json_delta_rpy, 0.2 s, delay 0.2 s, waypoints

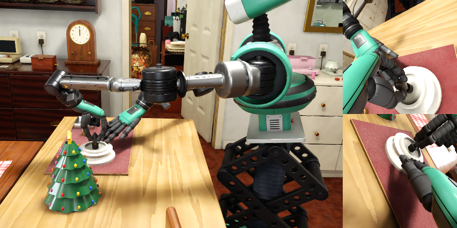R 497 165 22, 10 0 -100, 58 81 5, 29, tips 56 104 74, 26 143 97, 4 153 102, -18 145 97, -40 123 85. L 561 300 84, 0 0 -100, 70 71 0, 12, tips 12 -33 123, 24 -57 124, 6 -63 125, -10 -40 60, -21 -40 54. Base. Camera 56 1198 545, 25 -91 -34, -96 -28 4

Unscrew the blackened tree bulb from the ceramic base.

{"right": {"position": {"x": -1.8, "y": -3.2, "z": -10.4}, "rotation": {"roll": -2.5, "pitch": 2.4, "yaw": 0.1}, "grip": 0.14, "thumb": {"thumb_x": -0.1, "thumb_y": 0.1, "thumb_z": -0.1}, "index": {"index_x": 1.0, "index_y": -0.2, "index_z": -0.8}, "middle": {"middle_x": 4.7, "middle_y": -19.2, "middle_z": 16.4}, "ring": {"ring_x": -0.1, "ring_y": 0.0, "ring_z": 0.0}, "little": {"little_x": -0.4, "little_y": 0.8, "little_z": -0.3}}, "left": {"position": {"x": 0.6, "y": -1.9, "z": 0.0}, "rotation": {"roll": -0.6, "pitch": -0.1, "yaw": 21.1}, "grip": 0.00, "thumb": {"thumb_x": 8.5, "thumb_y": -22.5, "thumb_z": -8.5}, "index": {"index_x": -2.5, "index_y": 8.5, "index_z": -3.1}, "middle": {"middle_x": -0.9, "middle_y": 15.9, "middle_z": -6.8}, "ring": {"ring_x": 0.0, "ring_y": -1.0, "ring_z": -2.5}, "little": {"little_x": -0.1, "little_y": -1.1, "little_z": -2.8}}, "base": {"forward": -0.1, "left": 0.0, "turn_left": 0.0}}
